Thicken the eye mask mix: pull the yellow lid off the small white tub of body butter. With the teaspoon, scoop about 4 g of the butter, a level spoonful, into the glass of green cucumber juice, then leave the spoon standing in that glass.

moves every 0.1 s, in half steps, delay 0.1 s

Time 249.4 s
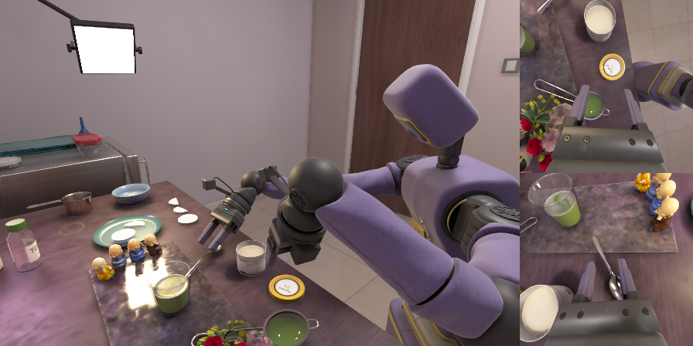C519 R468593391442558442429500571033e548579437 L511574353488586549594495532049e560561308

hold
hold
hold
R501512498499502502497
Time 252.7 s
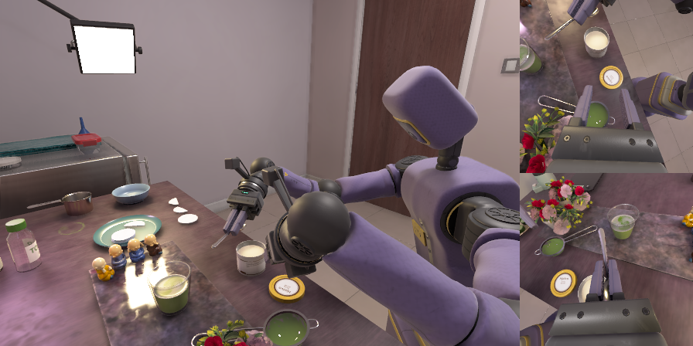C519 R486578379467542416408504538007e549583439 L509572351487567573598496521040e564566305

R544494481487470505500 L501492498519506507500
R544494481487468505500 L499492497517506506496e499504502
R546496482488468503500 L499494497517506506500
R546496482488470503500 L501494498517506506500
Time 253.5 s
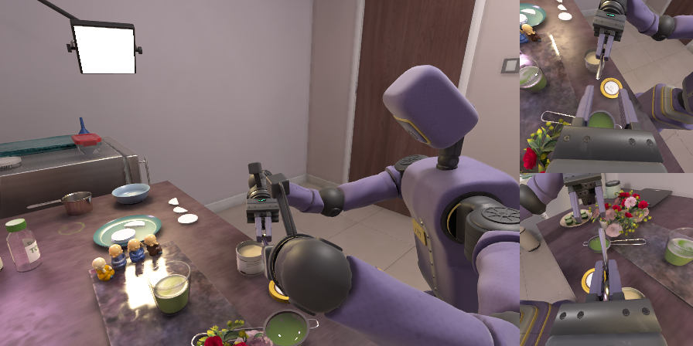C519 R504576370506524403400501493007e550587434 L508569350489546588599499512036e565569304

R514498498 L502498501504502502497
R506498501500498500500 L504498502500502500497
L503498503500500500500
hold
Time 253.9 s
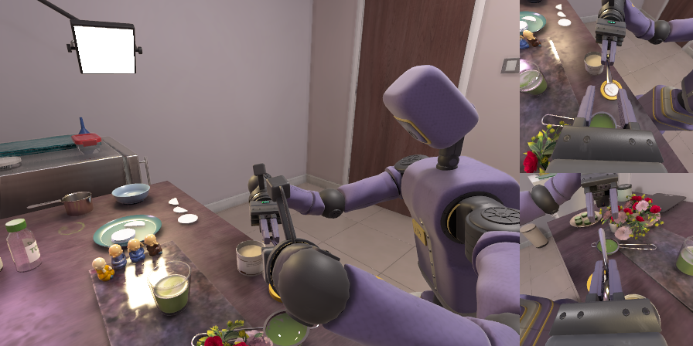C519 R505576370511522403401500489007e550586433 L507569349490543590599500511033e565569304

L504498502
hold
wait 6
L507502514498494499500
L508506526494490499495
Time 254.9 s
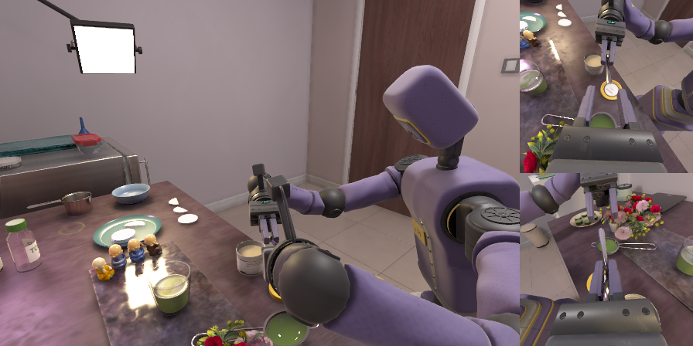C519 R505576370511523403401500489007e550586433 L507569350489543590599500512033e566569304

L505510531494490499500
L504512530496494498492
L502512529
L499512526500498500497
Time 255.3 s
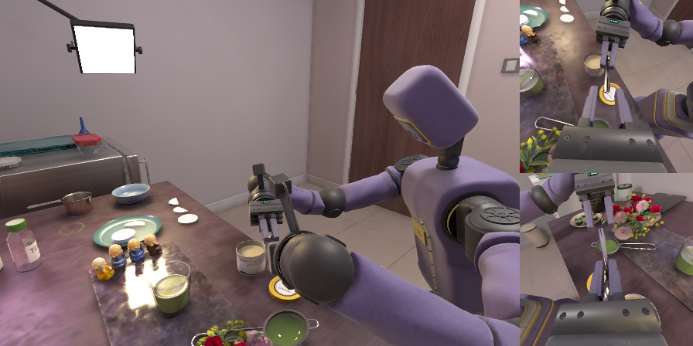C519 R505576370511523403401500489007e550586433 L508571356485547587598499518025e567570303

R504498502 L498510523
L501508522
L502504514
hold
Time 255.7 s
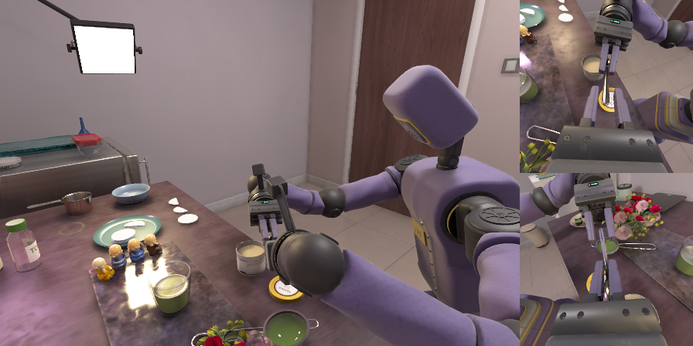C519 R505576370511523403401500489007e550586433 L507574361484546587598499518022e566571304

hold
L504498502499500502478
hold
hold
hold
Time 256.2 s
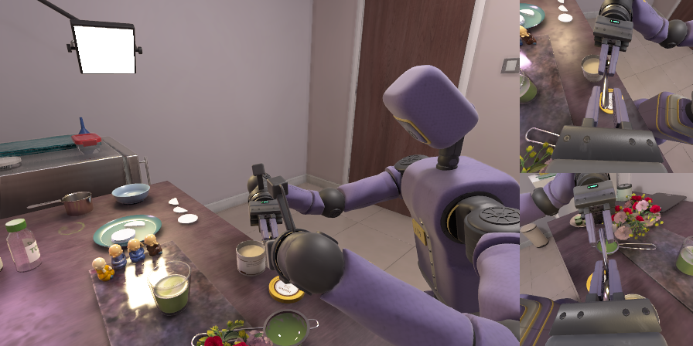C519 R505576370511523403401500488007e550586433 L507574361484547587598500518009e566571304

hold
hold
R504498502500500500533
hold
hold
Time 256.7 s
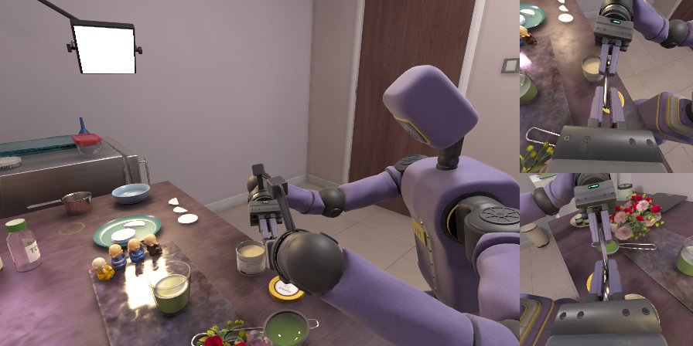C519 R505576370511523403401500488021e550586433 L507574361484547587598500518009e566571304

hold
hold
hold
R504496511500500500506
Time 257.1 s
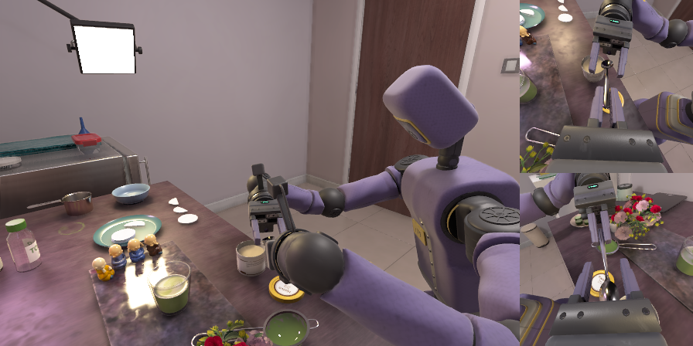C519 R505576370511523403401500488040e550586433 L507574361484547587598500518009e566571304

R504488526
R501480547502504501510 L503496503498496499500
R499476570504508500500 L505494504495490497500
R501478580509512500505 L507490508491482496500
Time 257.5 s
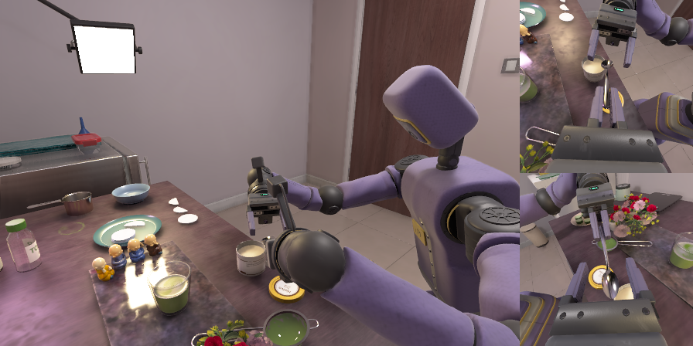C519 R504573379508524403400500492056e550585439 L507574361481548585598499522009e567570303

R502488576516520499500 L508486510489474495500
R505496571521526498503 L510484511487470494500
R504498568521526498500e513504543 L509484513485470493500
R503500565521524498503 L508482517485470493500
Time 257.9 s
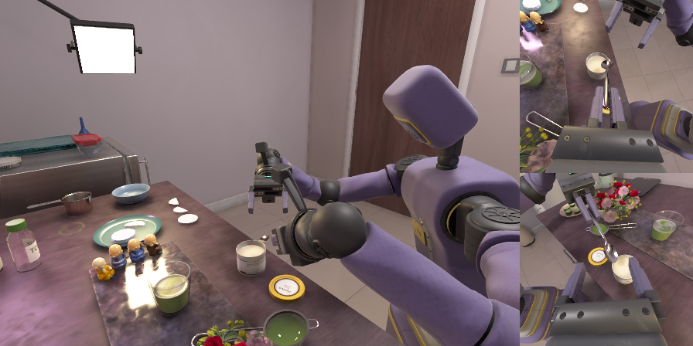C519 R504572395492538408400501509064e553586451 L509571363467558575591498542009e569567302

R503500565519524498500 L505484518485468493500
R504500557516522499500 L502486519485468493500
R506500540513516500500 L502488521484470492500
R503500523507508499500 L500496520485476493500
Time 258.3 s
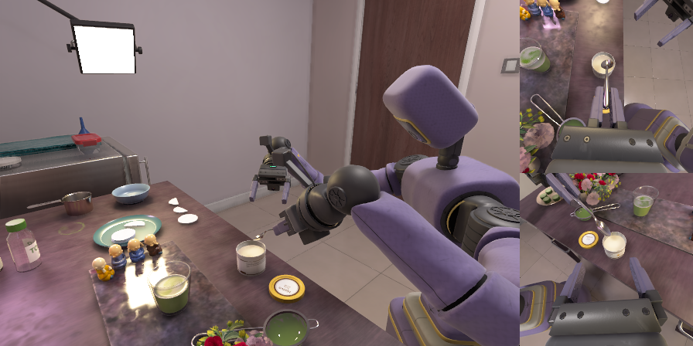C519 R504572407478549416403500525067e556586460 L509568367454568558578500562009e565563305

R502498510 L497508516488486492500
L498510510492494494500
L500506504
hold
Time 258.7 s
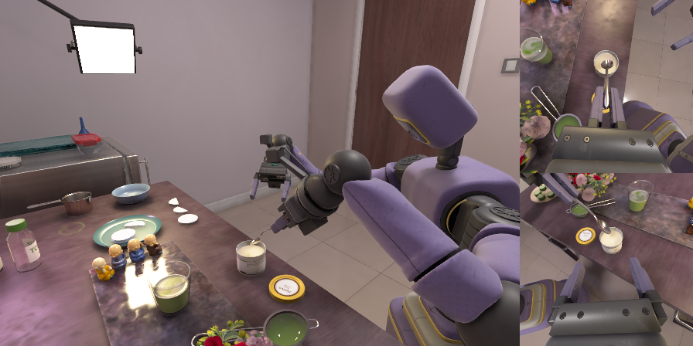C519 R504572408477550416404500526067e556585460 L508570370453573550574501567009e562561307

L504498502500500500500
hold
L502498501
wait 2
R503500499
L502500501
R502498501
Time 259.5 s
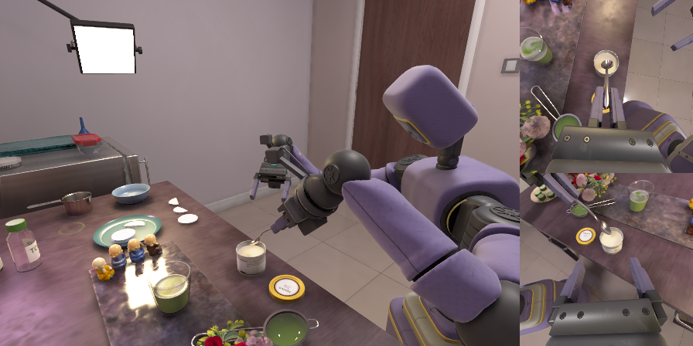C519 R504572408477550416404500526067e556585460 L508570370453573550574501567009e561561307

L502498501
hold
hold
L501504503496504500500e493496506
L498510504490506502500e492492507
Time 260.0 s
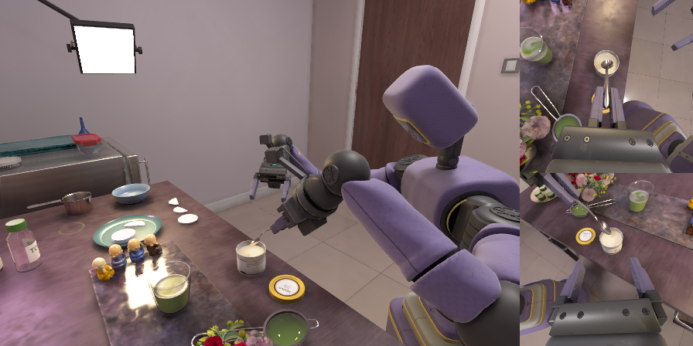C519 R504572408477550416404500526067e556585460 L508570370454573550574501567009e561561308

L497514505488508503500e489498510
L498518508488510503500
L498522508492506503500
L497520505498502504500
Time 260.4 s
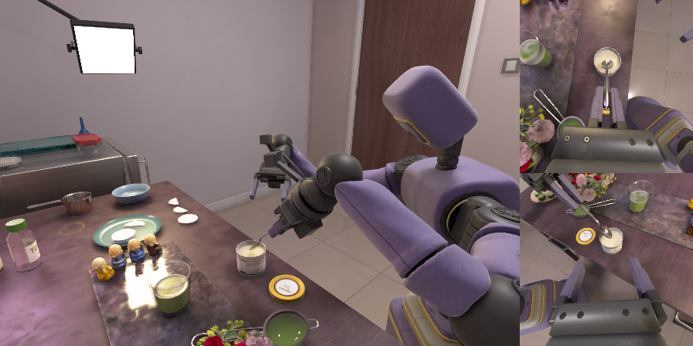C519 R504572408477550416404500526067e556585460 L506574371455577546578509562009e560561309

L500512504
hold
hold
hold
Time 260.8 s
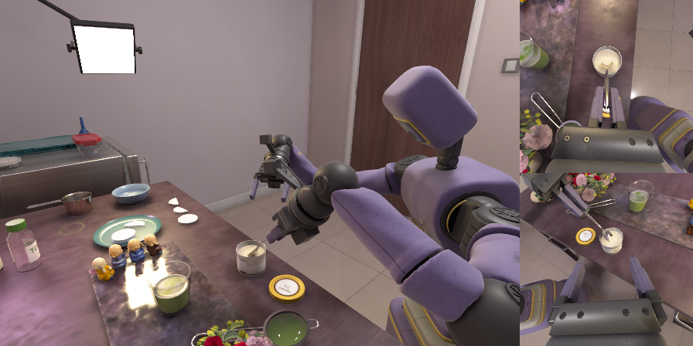C519 R504572408477550416404500526067e556585460 L506576371455576546578509562009e560562309

L487496485
L474496475
L483498484
L501498498
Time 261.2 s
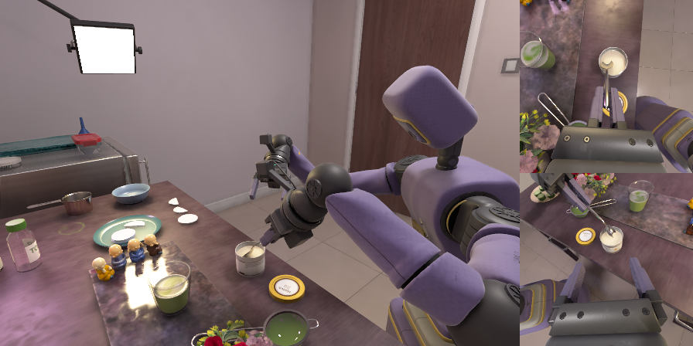C519 R504572408477550416404500526067e556585460 L502576368455576547578509562009e560562309

L515500511
L522500519
L517500515
hold
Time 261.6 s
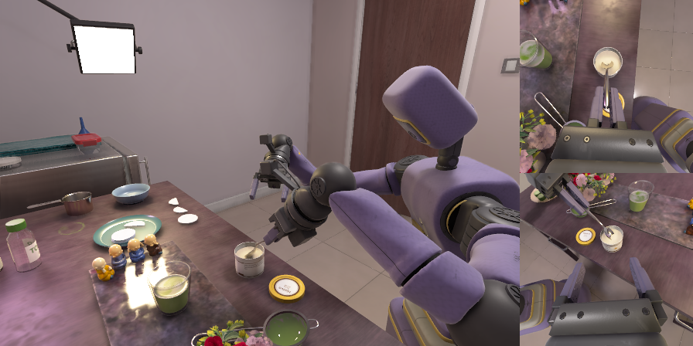C519 R504572408477550416404500526067e556585460 L505576371455576546578509562009e560562309

hold
L502498501
L503498499
L505502494498500499500
L509506489496500498500
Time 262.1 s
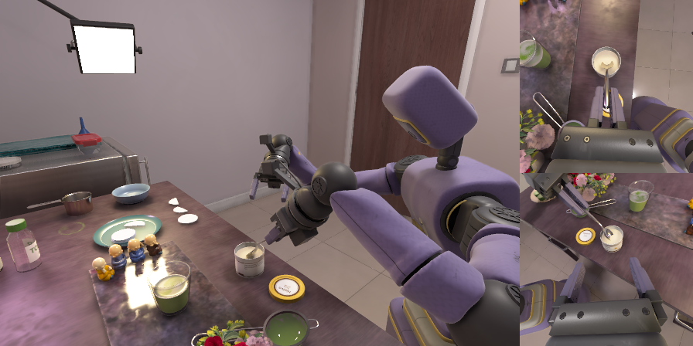C519 R504572408477550416404500526067e556585460 L506576370455576546578509562009e560562308

L509510489
L508514493
L505514498
L502514501
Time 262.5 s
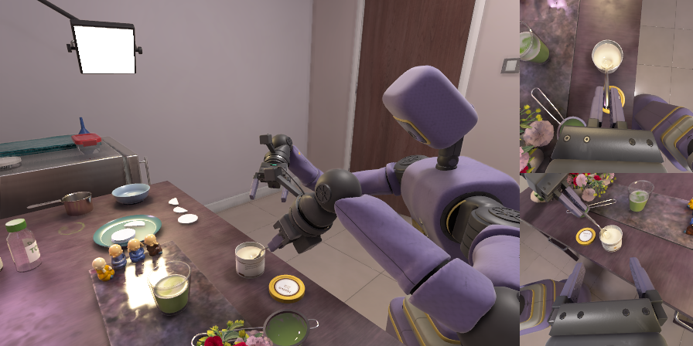C519 R504572408477550416404500526067e556585460 L507579368455577545578509562009e562563307

L496512509504500502500
L491508516508500506500
L493502510
L500500504
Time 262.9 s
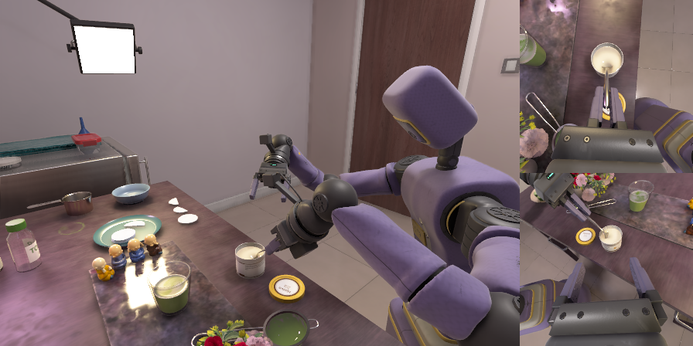C519 R504572408477550416404500526067e556585460 L505582370453574548578509562009e562565307

hold
hold
hold
hold
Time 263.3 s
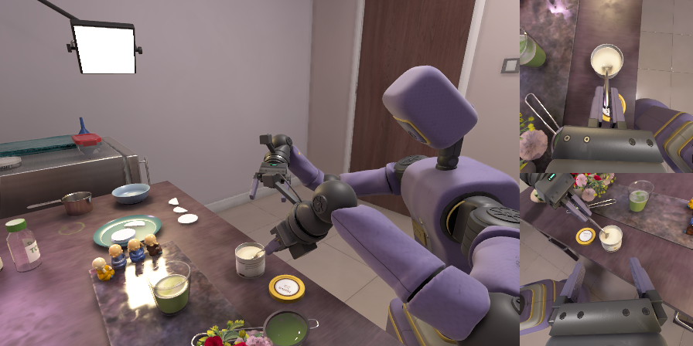C519 R504572408477550416404500526067e556585460 L505582370453574548578509562009e562565307

hold
L499502502506500507500
L499508502510500511500
L502512501516500514500
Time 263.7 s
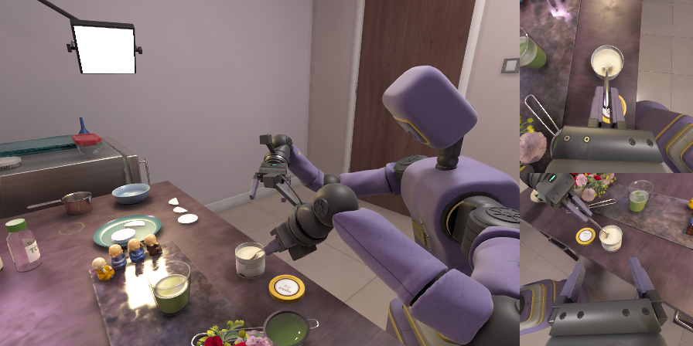C519 R504572408477550416404500526067e556585460 L505583371449569552577510562009e563566306

L505512498518500517500
L507508494522500519500
L510504493522500519500
L510504493521500521500
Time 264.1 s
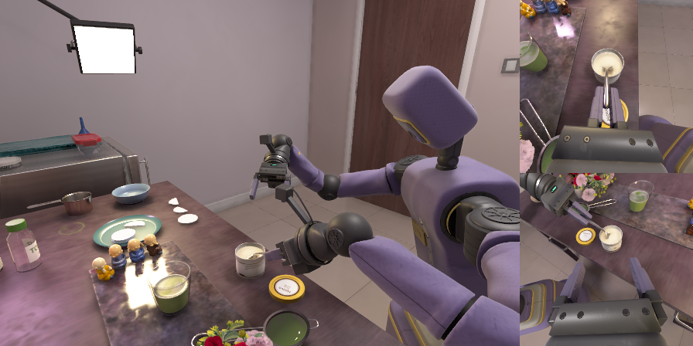C519 R504572408477550416404500526067e556585460 L506585369440551562576511564009e572569300

L510504493521500521500
L510504493520500518500
L509502495520500518500
L508502497520500518500
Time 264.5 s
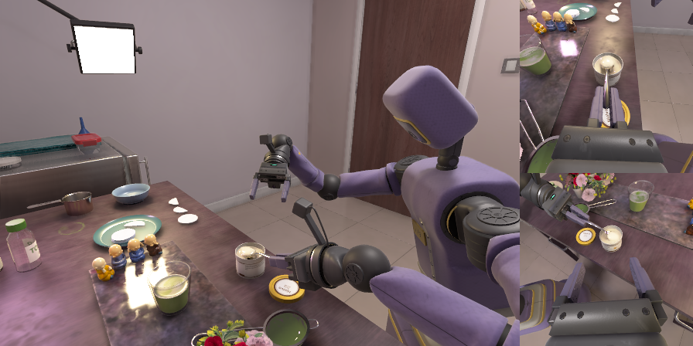C519 R504572408477550416404500526067e556585460 L507586368434532568574512566009e579570297

L506500496520500518500
L505494498517500516500
L507490499513500515500
L507486499512500512500
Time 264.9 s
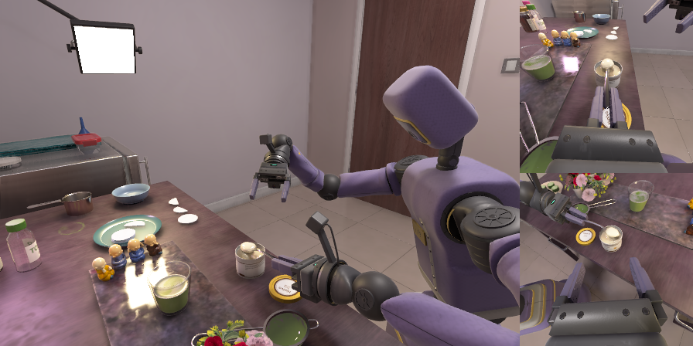C519 R504572408477550416404500526067e556585460 L508585366432516571573512567009e583571296

L506486501509500509500
L505492503506500505500
hold
hold
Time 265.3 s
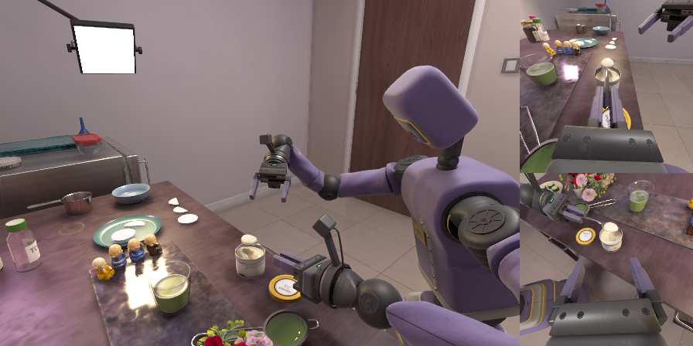C519 R504572408477550416404500526067e556585460 L508583366432511572573512567009e584572296

hold
hold
hold
hold
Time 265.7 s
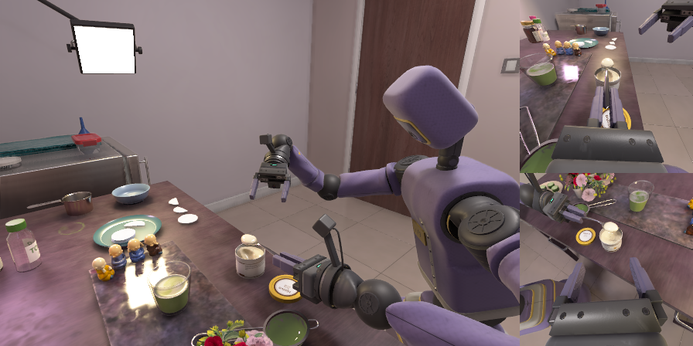C519 R504572408477550416404500526067e556585460 L508583366432511572573512567009e584572296

L505496504495498497500
L507494503492498494500e491488500
L506490501488500488500e491480500
L504486500483500484500e486484502
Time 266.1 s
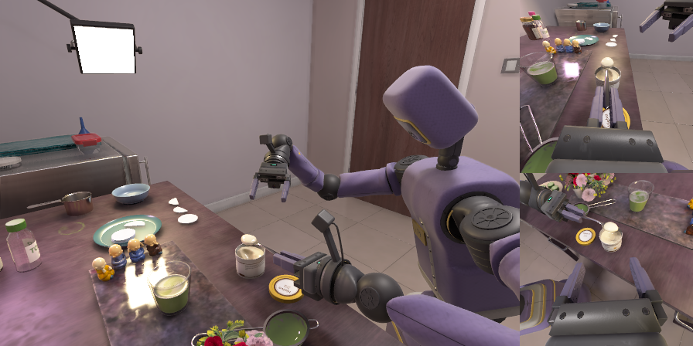C519 R504572408477550416404500526067e556585460 L508582366432519571573512567009e584569296

L506484505478500481500e480490504
L504484506476500480500e475494506
L502482505478500481500e467488509
L502482505478500481500e462488516
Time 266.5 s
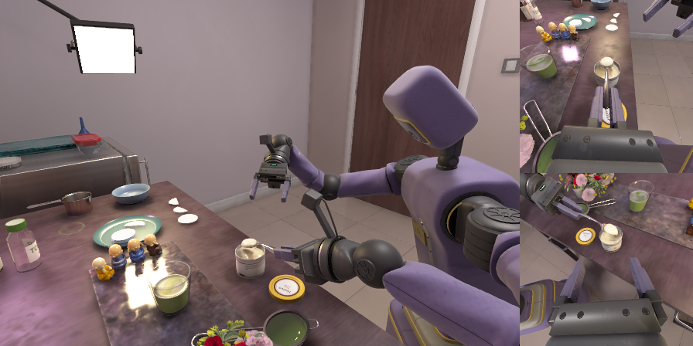C519 R504572408477550416404500526067e556585460 L509579367437543565575512565009e580567297

L500484504478500481500e459488517
L499486506478500481500
L498488508478500481500
L496490509478498481500
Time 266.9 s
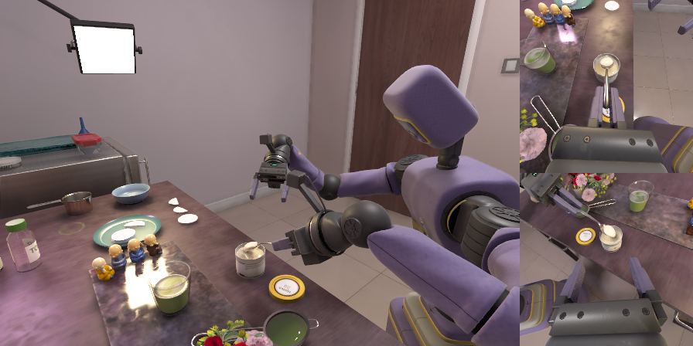C519 R504572408477550416404500526067e556585460 L508577368444560557577511563009e572564301

L493492510480498482500
L495496511482500483500
L496504509485500489500
L496514509
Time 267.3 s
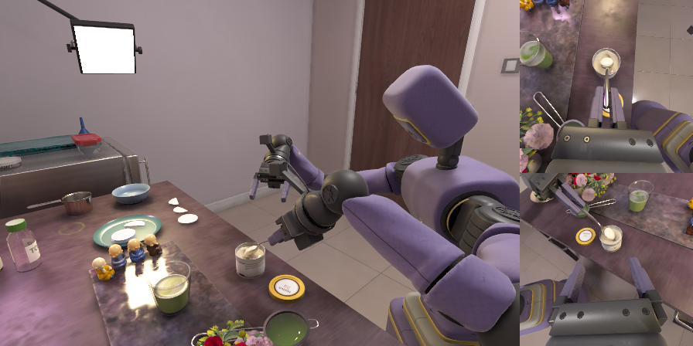C519 R504572408477550416404500526067e556585460 L506577370452574547578511562009e563560306

L497520507500500500500
L497522505505500504500
L498522504509500509500
L501520503511500509500
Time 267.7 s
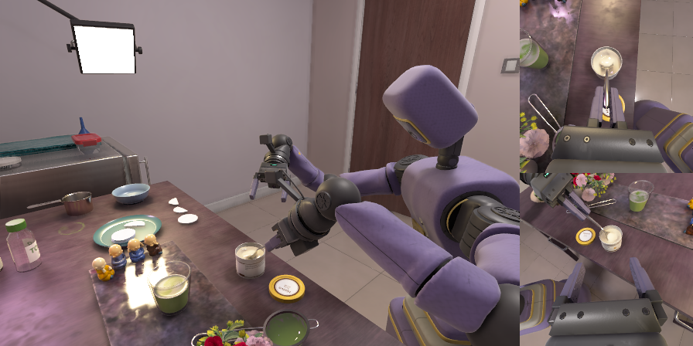C519 R504572408477550416404500526067e556585460 L505582371450570551577511562009e564563305

L504518502514500513500
L506512496518500517500
L508506493522500519500
L510504492524500520500
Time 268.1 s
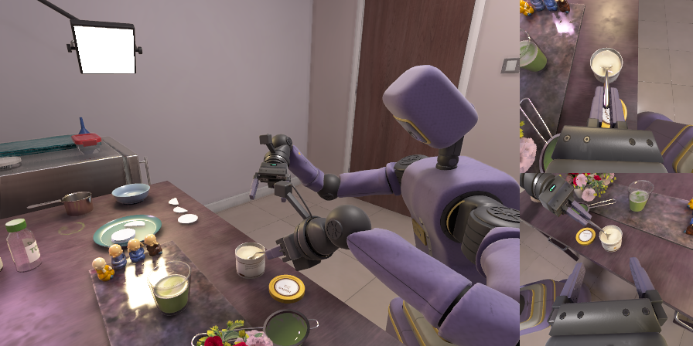C519 R504572408477550416404500526067e556585460 L506585370441555560576511564009e571566301

L510504493523500522500
L510502493521500521500
L509500495520500518500
L508500497520500518500
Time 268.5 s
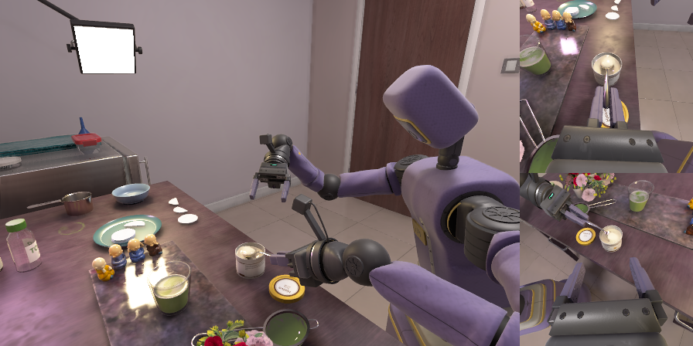C519 R504572408477550416404500526067e556585460 L507585368435537566574512566009e579569297

L508498497518500517500
L506494496515500516500
L506488496514500513500
L507486499513500510500
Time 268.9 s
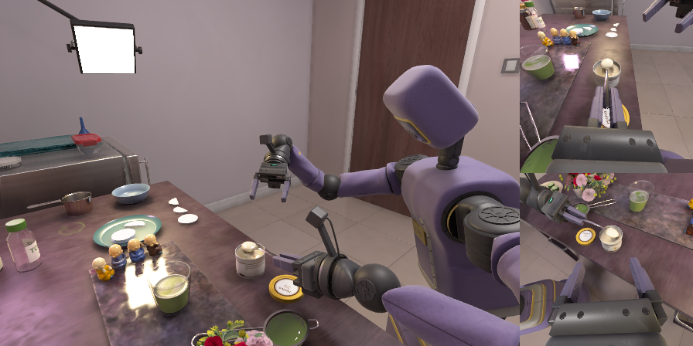C519 R504572408477550416404500526067e556585460 L508584367432521570573512567009e583569296

L506488501507500508500
hold
hold
hold
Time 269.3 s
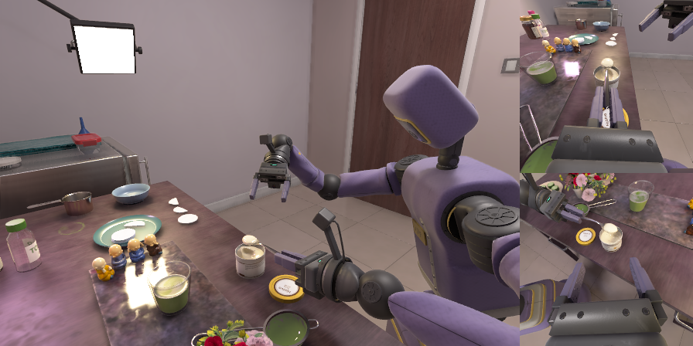C519 R504572408477550416404500526067e556585460 L509583367431516571573512568009e584570296

hold
hold
L505500504
hold
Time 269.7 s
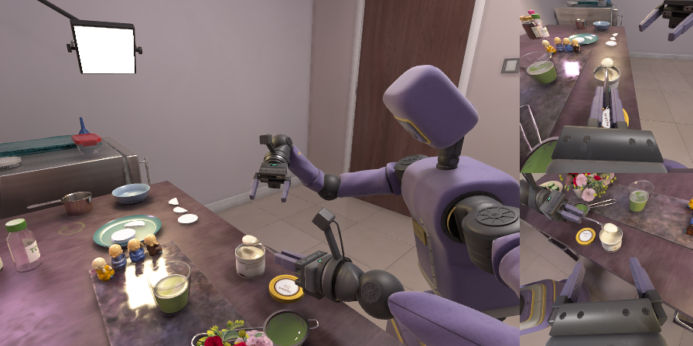C519 R504572408477550416404500526067e556585460 L509583367431516571573512568009e584570296

hold
hold
hold
hold
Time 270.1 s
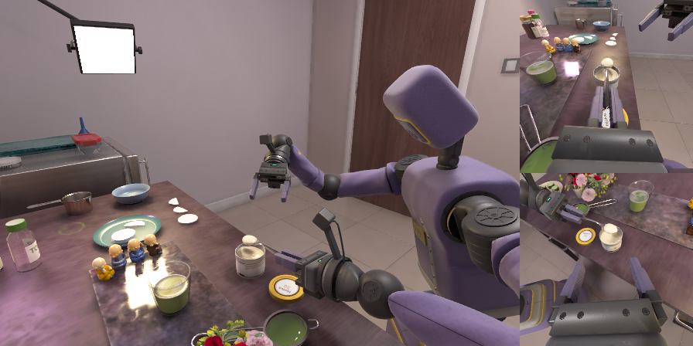C519 R504572408477550416404500526067e556585460 L509583367431516571573512568009e584570296

L502494501497500497500
L502488501491500491500
L504484502484500486500
L503482503480500482500e478486505
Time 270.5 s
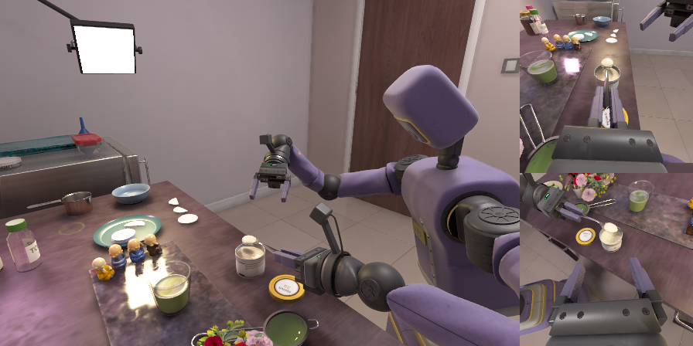C519 R504572408477550416404500526067e556585460 L509581366432525569573512567009e583568296

L502480505478502481500e472484507
L500478504479502479500e466484511
Re498498499 L498480504479500479500e462484516
L498482504480500482500
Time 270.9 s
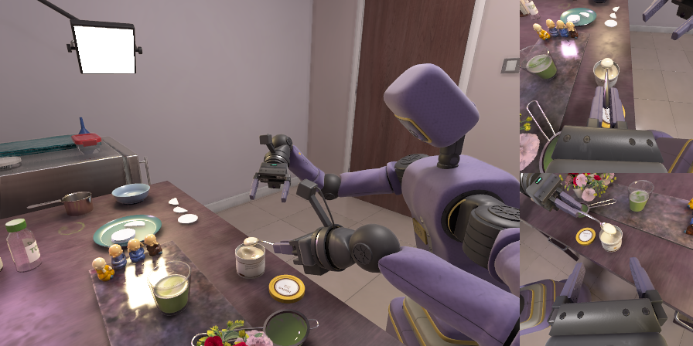C519 R504572408477550416404500526067e556585460 L508577367440549563576511564009e577565298

L500486504484500486500
L501488503491500491500
L501492503
hold
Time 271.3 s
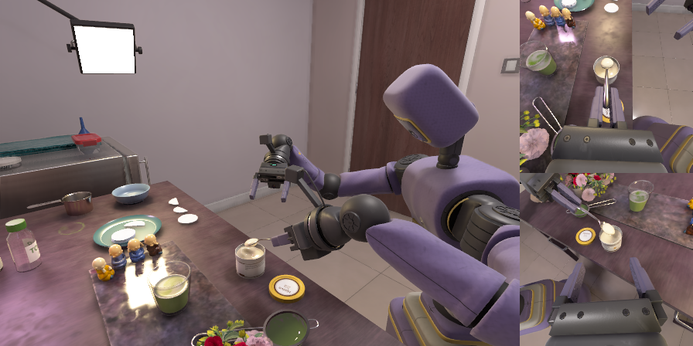C519 R504572408477550416404500526067e556585460 L508575368443556560577511563009e573562300

hold
hold
L502498501498500499500
hold
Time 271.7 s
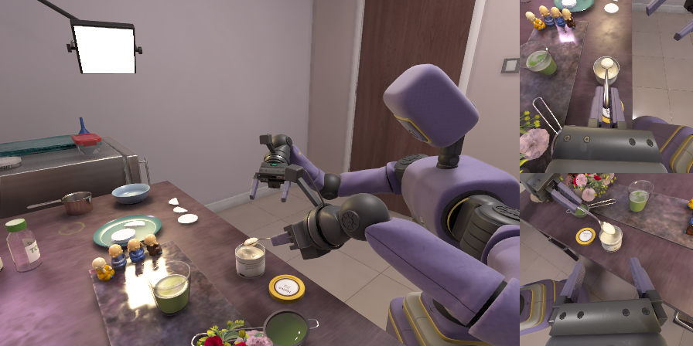C519 R504572408477550416404500526067e556585460 L508575368443556560577511563009e573562300

hold
hold
hold
hold
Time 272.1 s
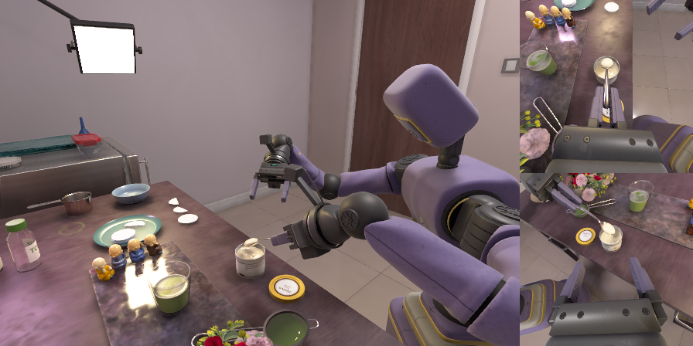C519 R504572408477550416404500526067e556585460 L508575368443556560577511563009e573562300

L498512508
L494524513
L492528512
L497526507
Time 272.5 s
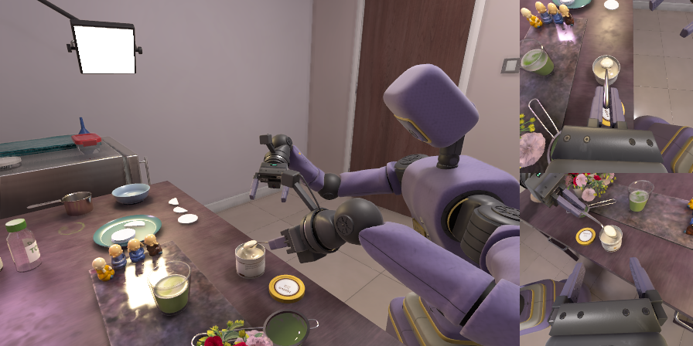C519 R504572408477550416404500526067e556585460 L506579369443556560577511563009e571563301

L501524503
L504518500
L509508495503500503500
L510502492509500509500
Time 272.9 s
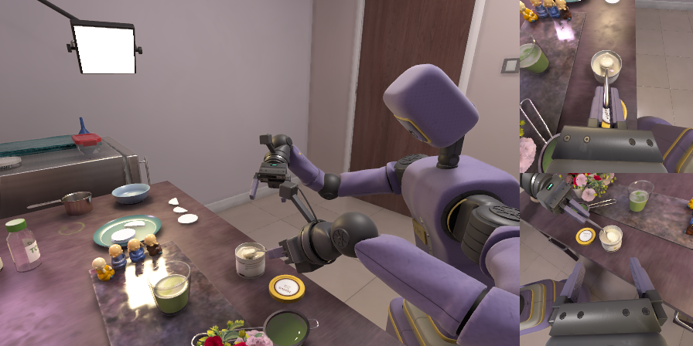C519 R504572408477550416404500526067e556585460 L507583369442555560577511563009e573565300

L510500492516500514500
L510502492518500517500
L510500493518500517500
L509498495518500517500
